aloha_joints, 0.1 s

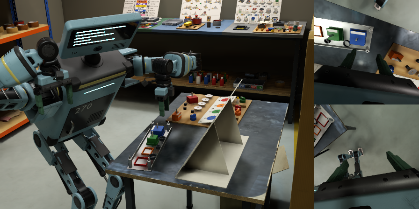R joints 168 69 -88 123 -52 115 -118, 342 -323 278, 0 0 -100, 0 -100 0, 110. L joints 127 46 -77 127 -81 101 105, 412 176 107, 0 0 -100, -39 92 0, 58. Torso joints 264. Base. Camera 1480 -999 776, -64 67 -37, 74 67 -4
[2.219, 0.799, -1.342, 2.213, -1.409, 1.756, 1.836, 0.53, 2.933, 1.208, -1.537, 2.141, -0.912, 2.005, -2.053, 1.00, 0.264, 0.000, 0.000, 0.000]

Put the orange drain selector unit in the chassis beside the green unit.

[2.208, 0.985, -1.331, 2.293, -1.392, 1.758, 1.686, 0.53, 2.932, 1.207, -1.537, 2.141, -0.913, 2.005, -2.053, 1.00, 0.265, 0.000, 0.000, 0.000]
